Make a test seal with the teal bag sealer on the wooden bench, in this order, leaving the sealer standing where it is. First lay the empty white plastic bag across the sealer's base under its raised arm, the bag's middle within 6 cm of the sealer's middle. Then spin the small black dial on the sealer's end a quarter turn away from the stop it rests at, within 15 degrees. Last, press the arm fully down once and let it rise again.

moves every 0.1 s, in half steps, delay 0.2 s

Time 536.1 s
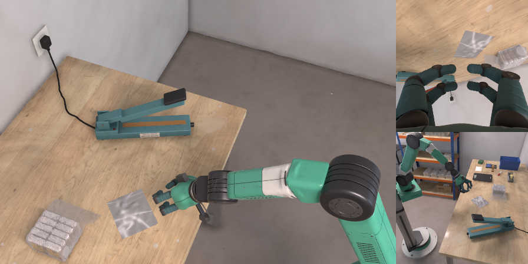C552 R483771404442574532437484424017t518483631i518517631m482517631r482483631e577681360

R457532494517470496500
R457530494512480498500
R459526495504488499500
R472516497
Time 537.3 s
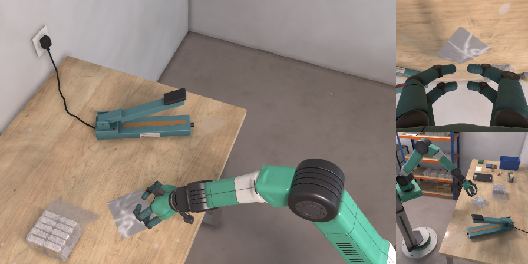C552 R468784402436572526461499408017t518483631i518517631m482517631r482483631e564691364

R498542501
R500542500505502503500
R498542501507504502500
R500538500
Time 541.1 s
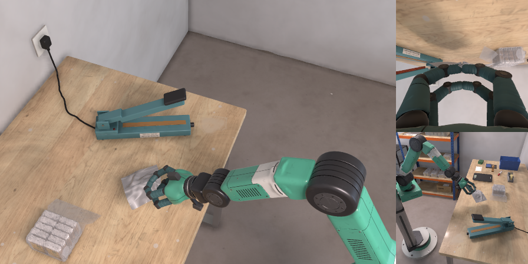C552 R475770414428559537455500411000t519493630i518507630m482505632r482495632e573685364

R543502594502518506500
R543502594504516505500
R542500595504516505500
R542500595504516505500
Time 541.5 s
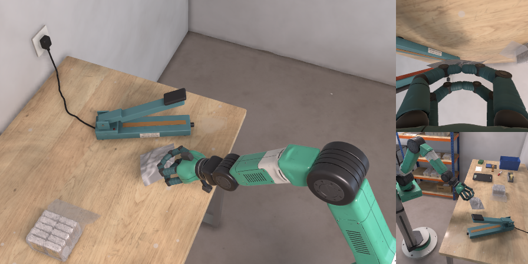C552 R484770432431555546445500417000t519493630i518507630m482505632r482495632e575686371

R541500588504516505500
R526500557503512503500
R510500525
hold
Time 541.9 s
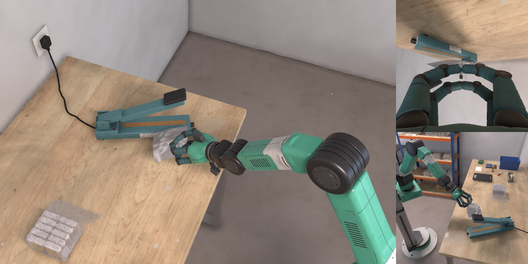C552 R492770450434552554436500423000t519493630i518507630m482505632r482495632e577688378

hold
hold
hold
hold
hold
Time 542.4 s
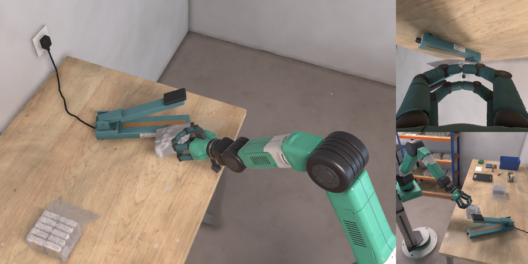C552 R492770452435552556435500424000t519493630i518507630m482505632r482495632e577688379

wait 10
R489508522
R479516543
R471522560
R472522557
R472522554
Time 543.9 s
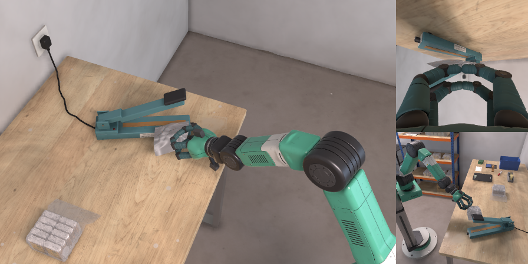C552 R491771455435552556435500424000t519493630i518507630m482505632r482495632e575691382

R468524552
R468526552
R470526548501500502500
R472532544
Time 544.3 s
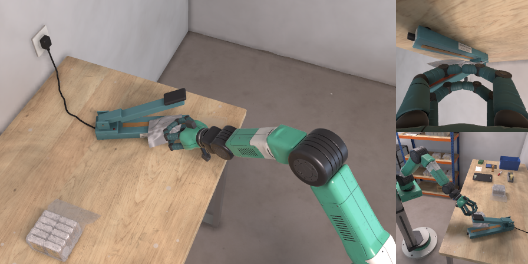C552 R485776466435552555435500424000t519493630i518507630m482505632r482495632e570699390

R471534540
R472536536
R476532530
R479530525
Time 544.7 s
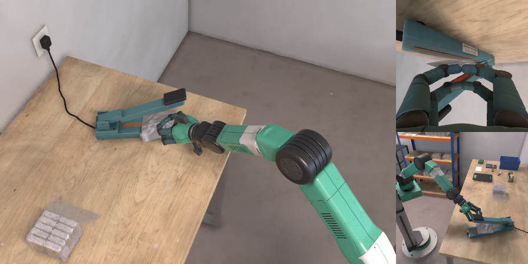C552 R479782475435552556435500424000t519493630i518507630m482505632r482495632e565708396

R482524520
R490514513
hold
hold
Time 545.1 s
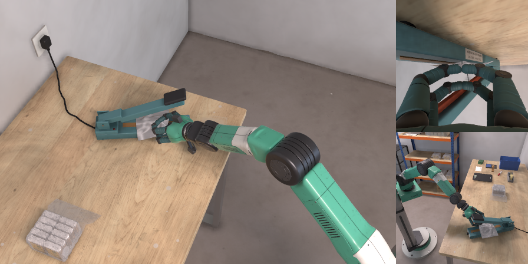C552 R474788481435551556435500424000t519493630i518507630m482505632r482495632e562717400

hold
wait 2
Rt500502497i500496497m500493494r500507494
Rt500495500i500504500m500504498r500496498
Rt500491501i500508501m500510499r500490499
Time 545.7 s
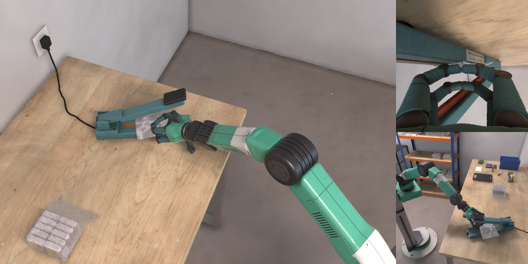C552 R474788481435551556435500424000t519493630i518507630m482505632r482495632e561718401

Ri500509502
Ri500506501
hold
hold
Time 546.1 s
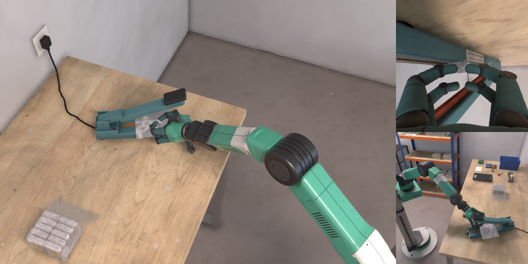C552 R474788481435551556435500424012t519485631i518514631m482514631r482486631e561718401

R503498497t500496500i500504500m500504500r500496500
R514488489
R528478477
R542470463
R554474453
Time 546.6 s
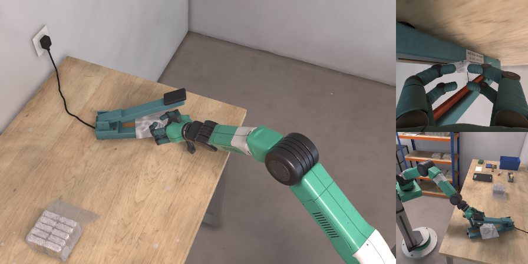C552 R475788481435551556435500424020t519482631i518518631m482518631r482482631e562716400

R562476446
R559480452
R537488470
hold
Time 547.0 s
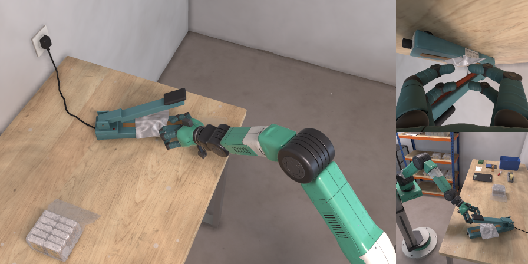C552 R485783472435551556435500424022t519481631i518519631m482519631r482481631e568704395

R500502500
hold
hold
Rt500497503i500503503m500504503r500496503
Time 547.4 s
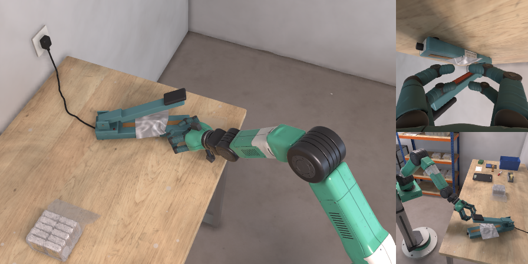C552 R489781468435551556435500424022t519481631i518519631m482519631r482481631e571700392

Rt500484512i500517513m500517513r500483513
Rt500463517i500537517m500537517r500463517
Rt500457512i500547512m500547512r500453512
Rt499467504i500534504m500533504r500467504
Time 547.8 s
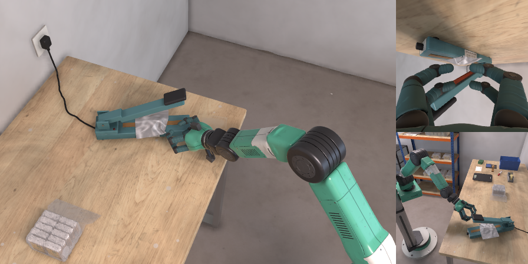C552 R489781468435551556435500424032t519476636i518524636m482524636r482476636e571700392

Rt499480498i500521498m500520498r500480498
Rm500508498r500492498
hold
Rt500501499i500499499m500499499r500501499
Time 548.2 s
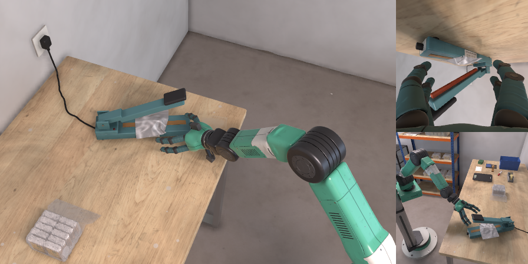C552 R489781468435551556435500424123t518431648i518570648m482569648r482431648e571700392

R507500502502498499500t500515500i500488500m500489500r500511500
R515500506503496497500t500514500m500489500r500511500
R525500508507494496500t500510500i500489500m500489500r500511500
R525500508507492496500t500505500i500489500m500490500r500510500
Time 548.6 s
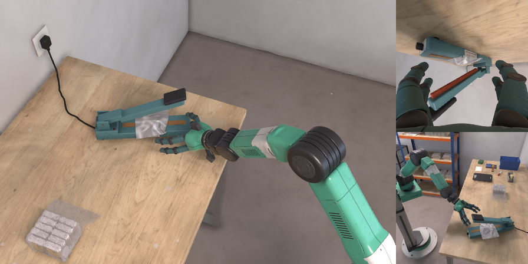C552 R489781468435551556435501424122t518432647i518569647m482569647r482431647e571700392

R524500507509490495500t500504500i500489500m500489500r500511500
R525500508509490495500t500504500i500489500m500489500r500511500
R526500507510490497500t500505500i500489500m500489500r500511500
R525500508509490498500t500507500i500489500m500489500r500511500
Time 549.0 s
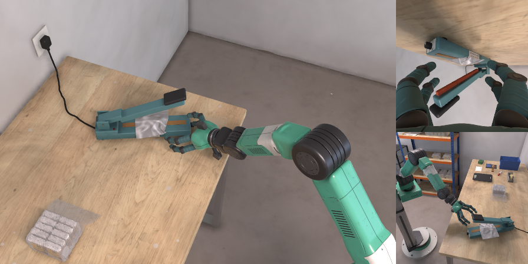C552 R494781470433550555440506421094t518444647i518554647m482555647r482445647e574699394

R525500508509488498500t500508500i500489500m500489500r500511500
R525500508510486497500t500509500i500488500m500489500r500511500
R525500508510486497500t500509500i500488500m500488500r500512500
R525502508510486497500t500508500i500488500m500488500r500512500
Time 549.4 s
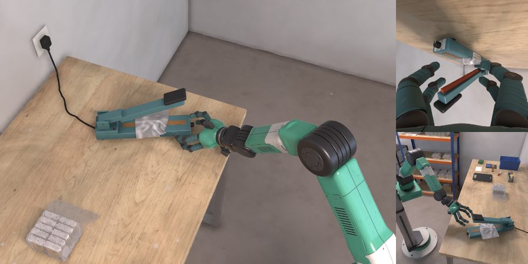C552 R499781471430548553446512417074t518451647i518541647m482541647r482459647e577698396

R526502510509486498500t500511500i500488500m500488500r500512500
R525504511509486498500t500512500i500494500m500494500r500506500
R523502512509486498500t500512500i500495500m500495500r500505500
R522504511510484497500t500502499i500496499m500496499r500504499
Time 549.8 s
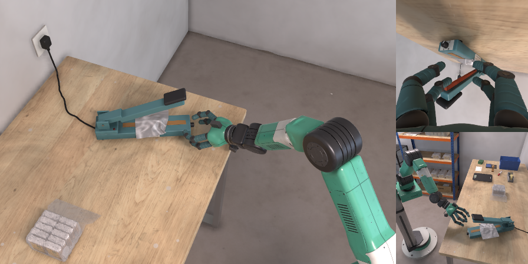C552 R504781473426546549454519413048t518463647i518527647m482528647r482472647e581698398

R521504513510484497500t500508497i500485495m500485495r500515495
R520506515509484498500t500503499i500499499m500498499r500502499
R517508517510482500500t500509499i500492498m500492498r500508498
R514510517510482500500t500498501i500507502m500507502r500493502
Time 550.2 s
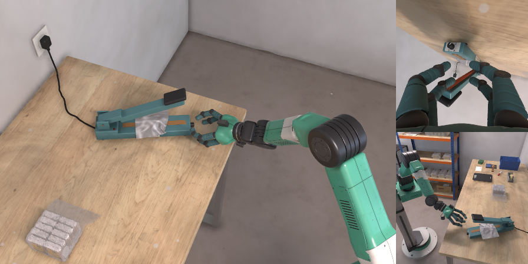C552 R508782475422545544464526410030t518473646i518519646m482520646r482480646e584699402

R511512520510482500500t500499501
R508512519509482498500t500499501
R505512519510482500500i500503501
R500512518510482500500
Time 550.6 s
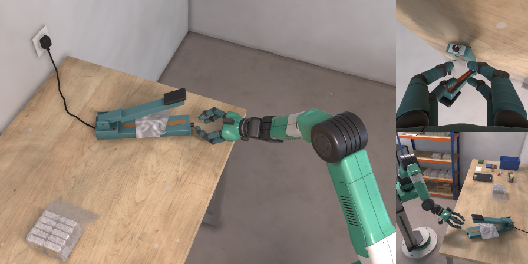C552 R511783478418542538475532409027t518476646i518519646m482520646r482480646e587703407

R497514518512480498500
R494512518512480498500
R497514518512482498500
R494512518510482500500
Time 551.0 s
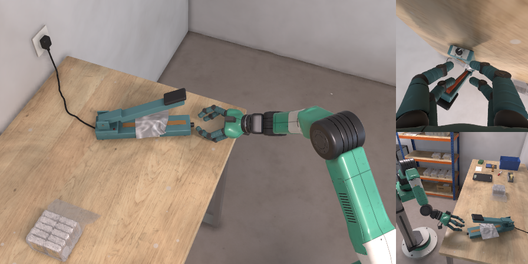C552 R511786481414541530487539409029t518477646i518522647m482522646r482478646e588708413

R494512518510484500500
R494512518510484500500
R494512518513484500500
R494514518510486500500
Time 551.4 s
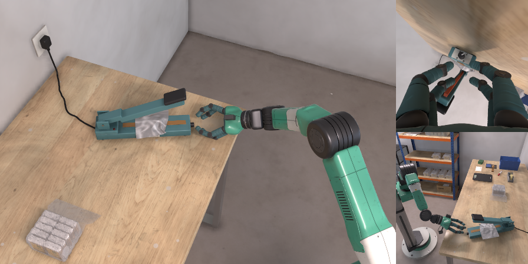C552 R510788485411540522498545411029t518477646i518522647m482522646r482478646e589715417

R495510512507490499500
hold
hold
R487506497t500502500i500498500m500498500r500502500
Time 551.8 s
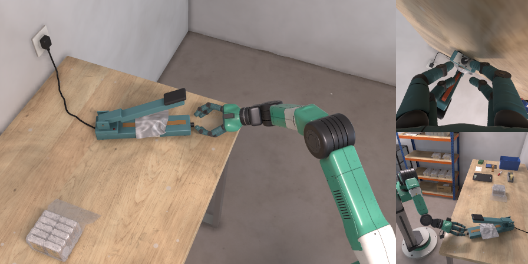C552 R509791488409539516507551414029t518477646i518522647m482523646r482478646e589721421

R473512496t500503499i500495498m500496499r500504499
R468516495t500511496i500483494m500483494r500517494
R475514498t500503499i500495499m500496499r500504499
R486508499t500509498i500487496m500487496r500513496
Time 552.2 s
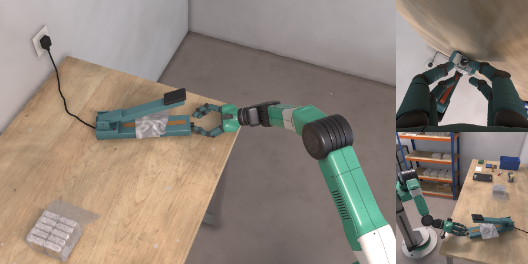C552 R506792487409539516507551415026t518479646i518521646m482521646r482479646e587723422

Rt500498502i500503502m500503502r500497502
R497502500t500500501i500499500m500499500r500502500
Rt500501500i500497500m500499501r500501501
Rt500503499
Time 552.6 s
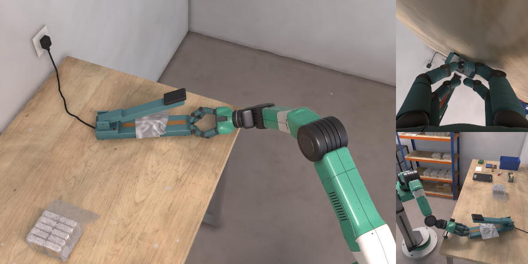C552 R503794487409539516507551414009t518486645i518511643m482509643r482490643e585724422

R498500501497500500500
R497498505480500498500
R496496508462500498500r500501500
R496496511449500498500
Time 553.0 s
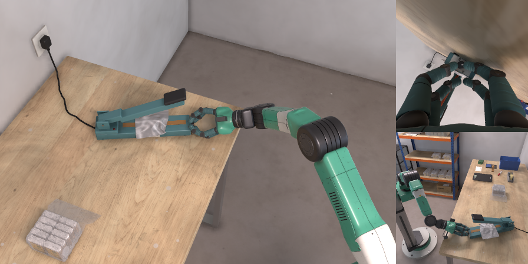C552 R503794487409539516507551414009t518485645i518511644m482509644r482491644e585724422

R496498511445500496500
R496498511445500496500i500496499
R496498511447500495500
R496500511448500496500
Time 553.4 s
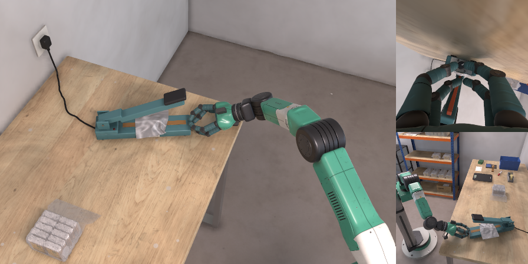C552 R503793488410544503508523403009t518486645i518511644m482509644r482492644e586731425

R496500511451500497500
R496502508465500498500t500501500
R498500504482500500500
R497498500501500502500i500498499
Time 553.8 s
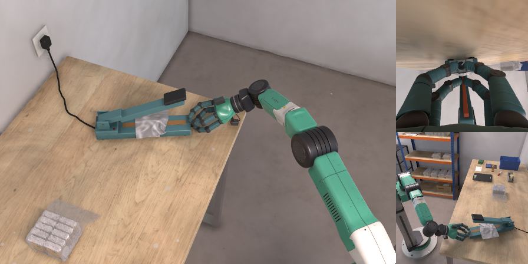C552 R503793490412545487508489401009t518486645i518511644m482509644r482492644e586746430

R497498497518502503500t500500499i500501500
R498496494528502503500t500498500i500502500m500502500r500498500
R498496491534500503500
R498498491539500504500
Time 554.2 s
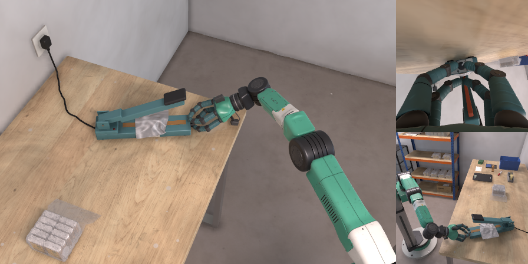C552 R503793490412545486508486401010t518486645i518512644m482509644r482492644e586749430

R501500492545500504500
R502502490548500502500
R502504490548500502500t500501500i500499500
R502504490549500503500
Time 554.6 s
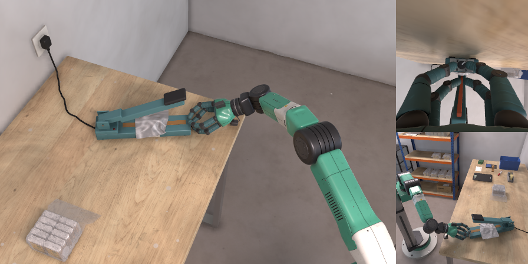C552 R502793489410544498508512401014t518484645i518514645m482510644r482490644e586734426

R502504490551500505500t500498502i500503502m500504503r500496503
R502504493538500502500t500502502i500499502m500501503r500499503
R499504496521500501500m500500502r500501502
Rt500505500i500496500m500497501r500504500
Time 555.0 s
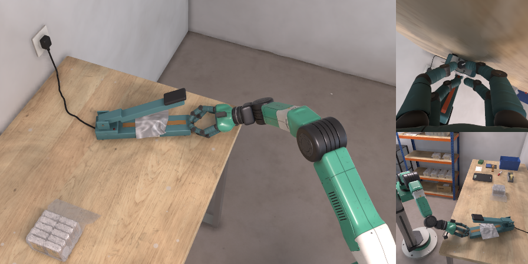C552 R503793487409541513507544410014t518484646i518514645m482511645r482489645e585726422

Rt500501500i500495500m500496501r500505500
Rt500501499i500499500r500505500
Rm500495500r500505500
Rt500509497i500490496m500491496r500508496
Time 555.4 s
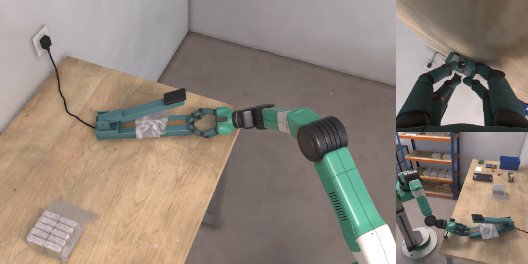C552 R503794487409539516507552415012t518485647i518514647m482509646r482491647e585724421

Rt500519492i500475488m500478487r500521487
Rt500527486i500464478m500467477r500533477
Rt500528485i500463476m500467476r500533476
hold
Ri500464477
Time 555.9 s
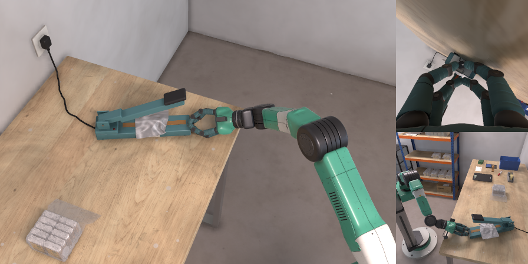C552 R503794487409539516507552415008t518487646i518511646m482505645r482495645e585724421

Rt500521488i500468480m500469478r500531479
Rt500522487i500467478m500468477r500532477
hold
R493498498498498501500t500521488i500468479m500468478r500532478
R494496499496498501500t500513493i500478487m500479487r500521487
R497496500493500501500t500499499i500496497m500499497r500501497
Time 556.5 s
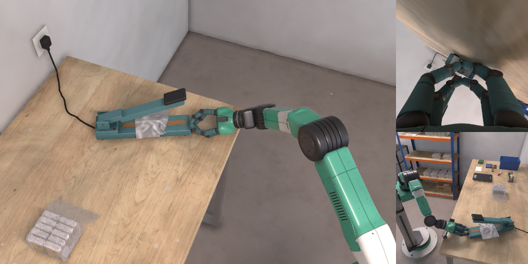C552 R504794487410539517507552415000t518492645i518509645m482505645r482495645e585724422

R496496501490500500500t500490502i500509501m500513501r500488501
R496496501490500500500t500489503i500511502m500513502r500487502
R494496502490498500500t500488503i500513503m500511502
Ri500506501m500506501
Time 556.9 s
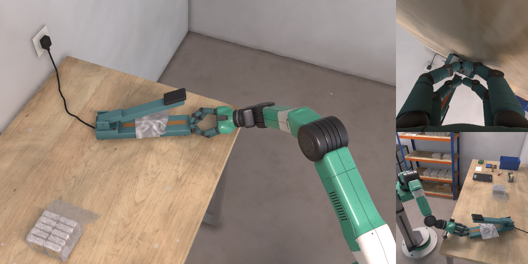C552 R504794487410540514507547412007t518487645i518511645m482510645r482490645e586724422

R496500501497500500500t500499500i500501500m500505501
R494502499t500502499m500505501
hold
hold
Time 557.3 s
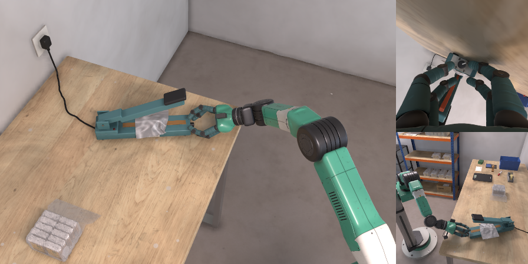C552 R503793487410541513507544410024t518479647i518520647m482517646r482482647e585726422

Rm500505501
R500502500
Ri500499500m500504501r500501500
Rt500504500i500495500m500498501r500505500
Rm500497501
Rt500504500i500495500m500497501r500505500
Rt500504500i500495500m500495500r500505500
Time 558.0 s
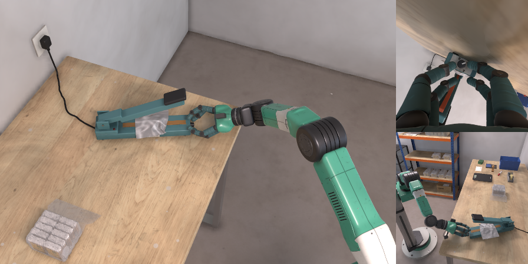C552 R502793487409541513507544410017t518483646i518517647m482516646r482484647e585726422

Rt500499500i500495500m500495500r500505500
Ri500500499m500495500r500505500
Ri500500499m500495500r500506500
R498500501m500495500r500505500
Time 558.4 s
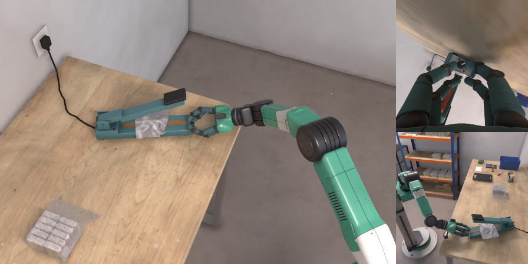C552 R502793487410541513507544411013t518484647i518513647m482511647r482490647e585726422

Rm500495500
Rt500510496i500485494m500486493r500514492
Rt500520491i500471485m500473483r500527482
Rt500526486i500464477m500466474r500535474
Rt500524487i500465478m500467476r500534476
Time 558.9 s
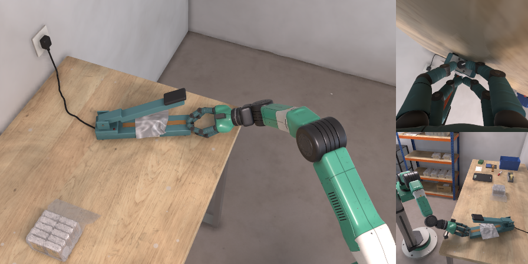C552 R502793487410541513507544411012t518485646i518513646m482506647r482494647e585726422

Rt500524487i500465478m500467477
Rt500521490i500469482m500471481r500530480
Rt501515494i500477489m500479488r500522488
Rt501510496i500483493m500485492r500516492
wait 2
R501500504480500498500
R499500508462500498500
R499498511451500497500
